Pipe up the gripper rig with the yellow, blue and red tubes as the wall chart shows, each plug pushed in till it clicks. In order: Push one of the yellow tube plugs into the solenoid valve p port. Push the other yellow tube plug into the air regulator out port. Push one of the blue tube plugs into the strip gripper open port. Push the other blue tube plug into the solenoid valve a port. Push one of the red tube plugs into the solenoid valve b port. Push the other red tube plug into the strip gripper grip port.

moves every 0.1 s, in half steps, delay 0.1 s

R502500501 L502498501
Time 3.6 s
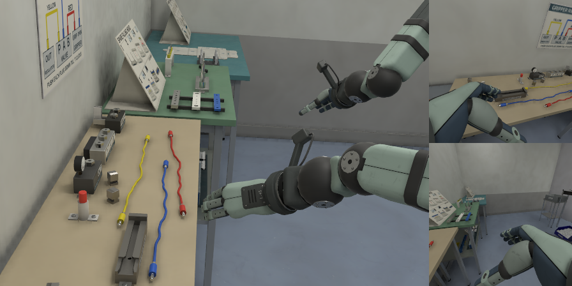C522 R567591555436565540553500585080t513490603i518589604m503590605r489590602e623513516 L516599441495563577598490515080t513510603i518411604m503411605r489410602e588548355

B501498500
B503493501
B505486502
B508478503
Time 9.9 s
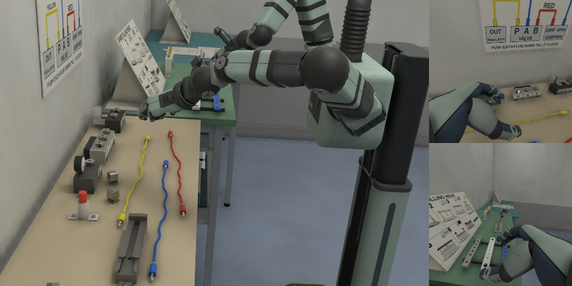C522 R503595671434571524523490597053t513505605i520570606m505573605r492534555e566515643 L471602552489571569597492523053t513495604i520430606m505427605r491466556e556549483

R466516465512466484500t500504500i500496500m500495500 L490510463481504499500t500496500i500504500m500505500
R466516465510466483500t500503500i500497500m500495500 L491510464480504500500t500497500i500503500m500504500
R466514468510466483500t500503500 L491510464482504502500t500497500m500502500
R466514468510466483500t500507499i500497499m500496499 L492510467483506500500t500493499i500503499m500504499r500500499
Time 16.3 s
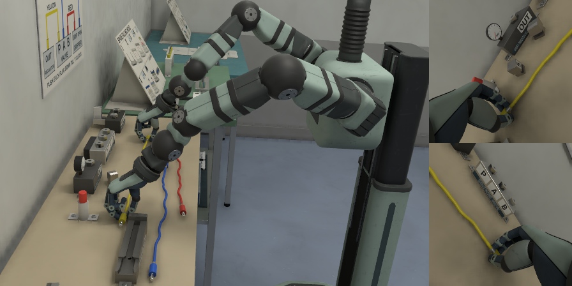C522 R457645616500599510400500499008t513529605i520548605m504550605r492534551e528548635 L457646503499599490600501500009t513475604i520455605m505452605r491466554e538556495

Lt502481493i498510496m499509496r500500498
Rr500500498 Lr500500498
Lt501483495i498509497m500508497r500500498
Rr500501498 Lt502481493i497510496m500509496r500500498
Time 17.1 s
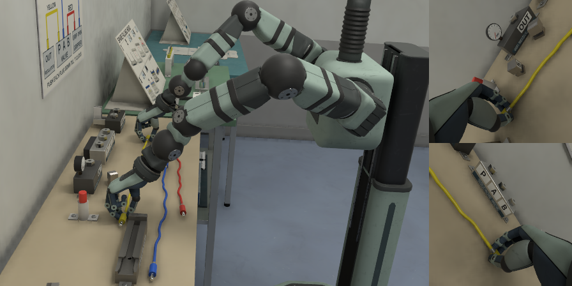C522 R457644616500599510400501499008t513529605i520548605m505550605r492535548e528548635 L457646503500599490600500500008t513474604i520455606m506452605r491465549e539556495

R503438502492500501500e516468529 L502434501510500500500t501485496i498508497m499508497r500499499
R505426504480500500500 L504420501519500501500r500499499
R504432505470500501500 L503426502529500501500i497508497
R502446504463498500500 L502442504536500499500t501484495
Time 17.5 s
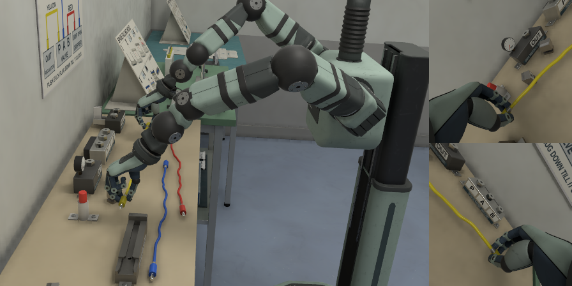C522 R457631616500600501400500499008t513529605i520548605m505550605r492536547e532541641 L457632503499600499600501500008t513475605i521456606m506452606r491464547e543551493

R499458502460500501500 L500454503540500499500
R500464500460500501500 L500460507540502502500
R501468498460500501500 L501464508539500504500
R502470497459502502500 L502468511539498504500
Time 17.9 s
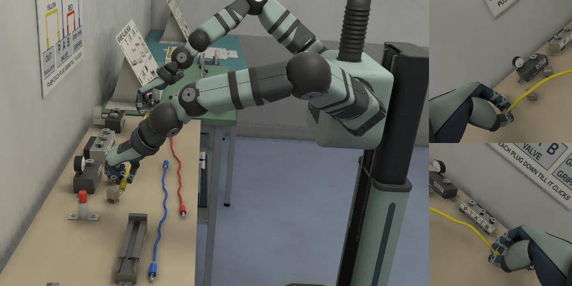C522 R456622614500595469400499499008t513529605i520548605m505550605r492536547e536539660 L456622505499595531600501500008t512475605i520456606m506452606r491464547e550554484

R502476494461504506500 L505474514539496508500
R500480493461506509500 L504478515538492512500
R501484491465508511500 L503482517537488514500
R501486491466510513500 L503484517534486515500
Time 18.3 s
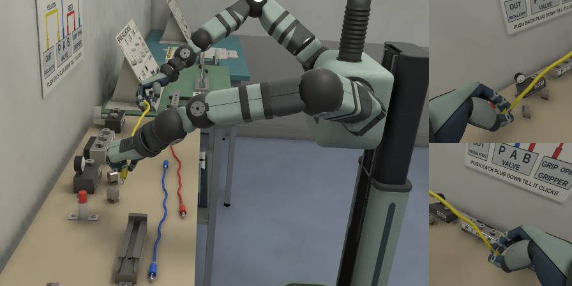C522 R456617612494585447400495503008t513529605i520548605m505550605r492536547e537543669 L456618508492584553600506506008t512475605i520456606m506452606r491464547e554559479

R503488490466510513500 L504486518533484516500
R503492490466512510500 L505490521533484516500e524546473
R502494487466512510500 L504492522534482515500
R502496484466512510500 L502494524535482513500
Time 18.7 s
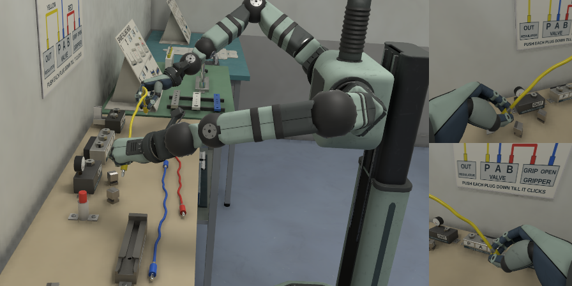C522 R456615609483569429402489513008t513529605i520548605m505550605r492536547e537548677 L456615513476568570597514519008t512475605i520456606m506452606r491464547e560567473

R501496481467514508500 L503494527533480512500
R501498478467516508500 L502498531533480512500
R501498474467516508500 L504498535533480509500
R501502471466514505500 L502500538533480509500
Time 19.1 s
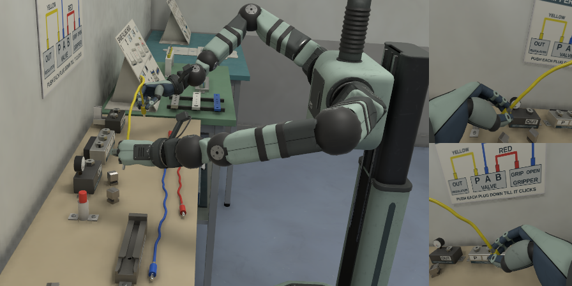C522 R455613604471548417404487526008t513529605i520548605m505550605r492536547e535556680 L456614519460547579592515537008t512475605i520456606m506452606r491464547e563574470

R502502467466514505500 L502502541534478507500
R500504466466516505500 L502502546533478506500
R502504462468518504500 L502502548531476505500
R499502460470518503500 L501502550529474504500
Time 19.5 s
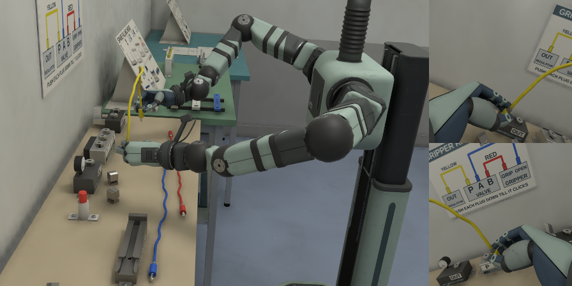C522 R454613597460526412408492539008t513529605i520548605m505550605r492536547e530565678 L455613527446525580584508554008t512475605i520456606m506452606r491464547e560578470

R495500459476522502500 L495500551525470503500
R489500460484524501500 L488500551516466502500
R475500462492526501500 L473500547507462500500
R459500465497528500500 L460498542502460501500t502482495i498509497m498509496
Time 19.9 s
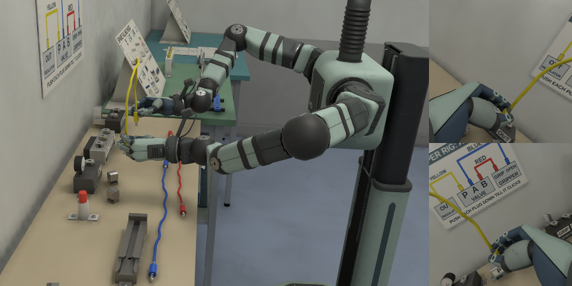C522 R451613587444512418417499556008t513529605i520548605m505550606r492536547e523573667 L452614538426513566566499575008t512475605i520456606m506452606r491464547e546580479

R445498467502528501500 L446496537500458500500e428518569
R439498471502528501500 L440498536500460500500t502483495e434532571
R440498474500526500500 L437498529500464500500t502481494i496510496m499510495
R441498480500520500500 L439498523500472500500t502479493i496511496m500511495
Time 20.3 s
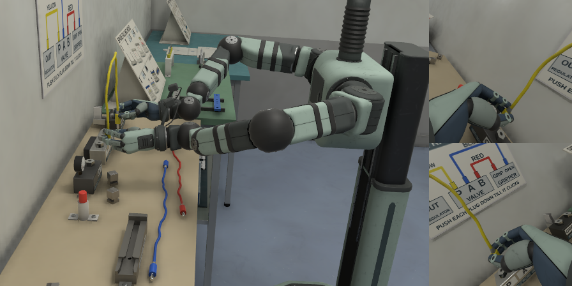C522 R437613581429512431430499571008t513529605i520548605m505550605r492536547e519582655 L438614544411512543543500590008t512475605i521456606m505453606r491464547e533585493

R448496487500512500500 L449498513500482500500t502481494i497510496m500510495
R462498495500506500500 L464498506500492500500t502479493i497511496m499511495
R480496500 L482496502t502480493
Lt502481494i497508497m499509496
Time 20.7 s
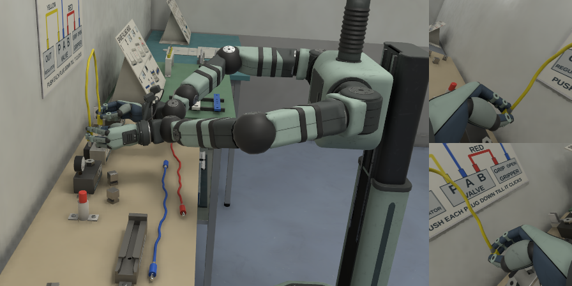C522 R428613579425513435434499575008t513529605i520548605m505550605r492536547e518586648 L430614546407512535536499593007t511476605i520458606m505453606r491464547e528589500

Lm500509496
hold
L502498501
hold
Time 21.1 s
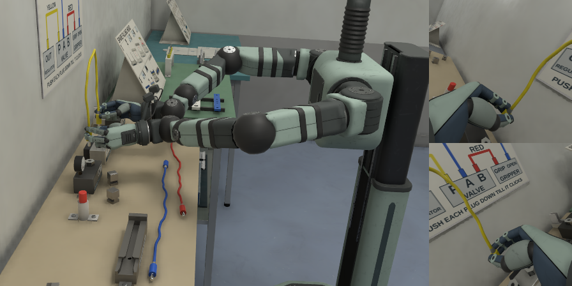C522 R428613579425513435434499575008t513529605i520548605m505550605r492536547e518586648 L429614546407512536536499593008t511476605i520458606m505453606r491464547e528589501

hold
hold
hold
R504510498502500501500 L503510502502500501500
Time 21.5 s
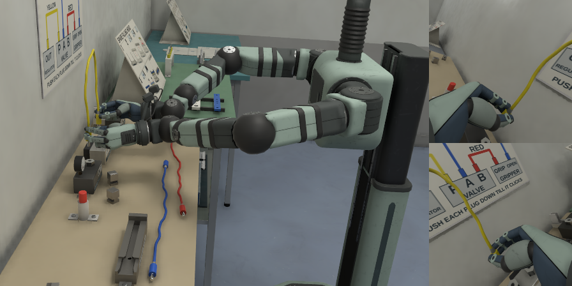C522 R428613579425513435434499575008t513529605i520548605m505550605r492536547e518586648 L429614546407512536536499593008t511476605i520458606m505453606r491464547e528589501

R504522495503500502500 L502524504504500501500
R503530492504500501500 L502534504507500500500
R504532495504500501500 L502536504508500499500
R504528498 L502532504
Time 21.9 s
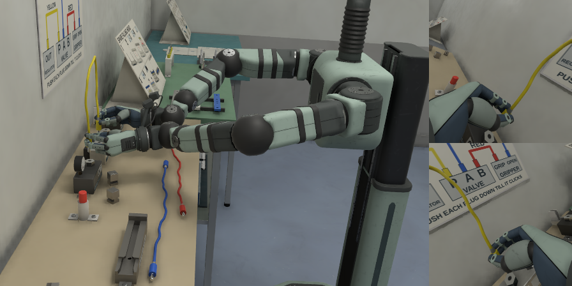C522 R428618578425514435434496575008t513529605i520548605m505550605r492536547e518587645 L429619546407511536536496593008t511476605i520458606m505453606r491464547e527591502

R504524501 L503524502
R503518502 L502516501
R503514502 L503514502
R502506501
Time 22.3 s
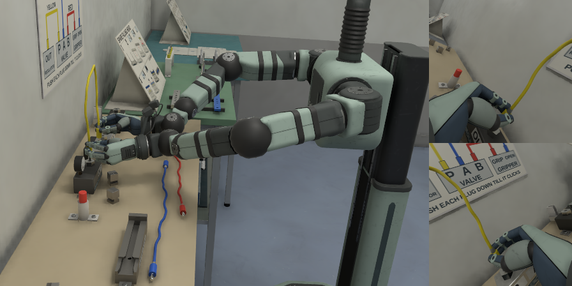C522 R428623578425514435434496575008t513529605i520548605m505550605r492536547e518590643 L429624546407511536536494593008t511476605i520458606m505453606r491464547e527593503

hold
L502498501
hold
hold
